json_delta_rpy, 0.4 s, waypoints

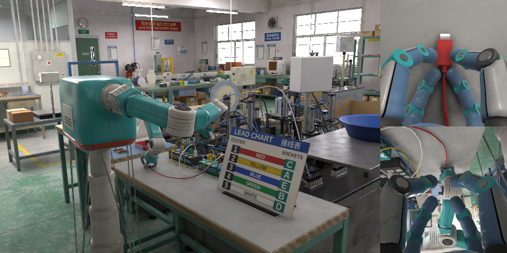R 358 -301 244, -7 65 -76, -69 52 51, 25, tips 0 -19 123, 19 0 123, 0 19 123, -19 0 123. L 313 154 16, 0 70 -72, 72 49 48, 19, tips 0 19 123, 19 0 123, 0 -14 121, -14 0 121. Base. Camera -445 -1545 628, 52 83 -21, 85 -53 -2

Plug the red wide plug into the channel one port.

{"right": {"position": {"x": 0.7, "y": 0.2, "z": 0.0}, "rotation": {"roll": 0.1, "pitch": 0.5, "yaw": 0.0}, "thumb": {"thumb_x": 0.0, "thumb_y": 0.6, "thumb_z": 0.1}, "index": {"index_x": -0.6, "index_y": 0.0, "index_z": 0.1}, "middle": {"middle_x": 0.0, "middle_y": 0.6, "middle_z": 0.1}, "ring": {"ring_x": 0.3, "ring_y": 0.0, "ring_z": 0.4}}, "left": {"position": {"x": -1.0, "y": 1.7, "z": -5.8}, "rotation": {"roll": 0.0, "pitch": 0.2, "yaw": 0.0}, "grip": 0.11, "thumb": {"thumb_x": 0.0, "thumb_y": -6.3, "thumb_z": 0.0}, "index": {"index_x": -6.1, "index_y": 0.0, "index_z": 0.1}, "middle": {"middle_x": 0.0, "middle_y": 1.3, "middle_z": 2.3}, "ring": {"ring_x": 1.2, "ring_y": 0.0, "ring_z": 2.3}}, "base": {"forward": -0.7, "left": 0.0, "turn_left": 0.0}}
